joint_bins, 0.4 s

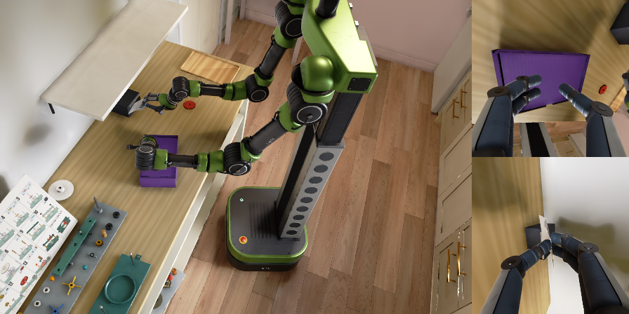R joints -9 8 93 -10 -79 25, 677 -199 1019, 87 -24 -43, 41 -12 90, 0, tips 0 -5 145, 12 7 147, -12 8 146. L joints 2 25 71 64 -93 93, 632 82 1017, 5 -41 -91, -1 -91 41, 27, tips 0 22 145, 12 -22 146, -12 -22 146. Torso joints 771. Base. Camera 420 1127 2434, -9 -59 -80, -100 3 9

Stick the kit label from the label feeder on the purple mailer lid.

93 111 148 122 124 141 0 128 128 128 128 128 128 128 128 128 128 128 128 128 128 128 61 128 128 128 128 128 128 128 128 128 128 128 128 128
